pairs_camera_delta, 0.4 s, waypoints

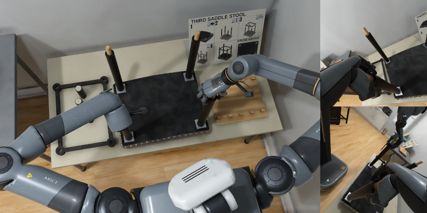R 207 -31 1168, 12 33 94, -97 23 4, 38, tips 17 20 123, 26 75 125, 6 75 125, -15 70 121. L -154 33 1147, 7 42 90, 48 78 -40, 38, tips 16 -19 124, 26 -73 125, 6 -75 125, -14 -67 121. Base. Camera 1550, 0 -34 -94

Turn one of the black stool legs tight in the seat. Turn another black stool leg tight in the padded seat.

R: position x=+0 y=-2 z=+0 rotation rx=-0.7 ry=-19.5 rz=-51.2 grip=+8 thumb thumb_x=+0 thumb_y=-6 thumb_z=+0 index index_x=+0 index_y=+3 index_z=+0 middle middle_x=+0 middle_y=+3 middle_z=+0 ring ring_x=-1 ring_y=+8 ring_z=+0 | L: position x=-2 y=-1 z=+1 rotation rx=-0.6 ry=-19.1 rz=-52.0 grip=+9 thumb thumb_x=+0 thumb_y=+4 thumb_z=+0 index index_x=+1 index_y=-6 index_z=+0 middle middle_x=+0 middle_y=-4 middle_z=+0 ring ring_x=-1 ring_y=-11 ring_z=+0 | base forward=+0 left=+0 turn_left=+0.0
